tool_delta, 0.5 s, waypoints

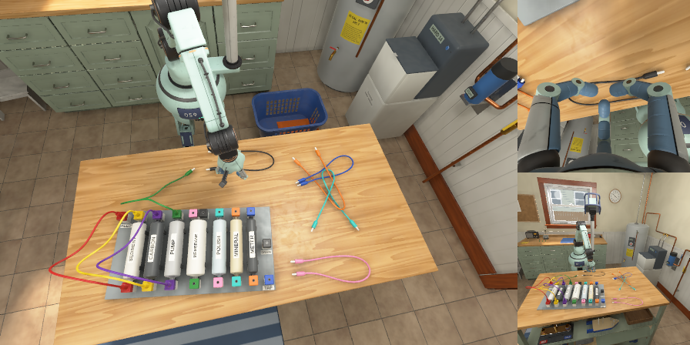R -51 831 412, 9 99 11, -72 -1 70, 20, tips 0 -18 132, 16 9 133, -15 10 132. Base. Camera 937, 4 90 44, 100 -4 0

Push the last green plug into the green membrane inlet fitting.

R500500500500501499501t500499501i501500500m500500500 B500440499
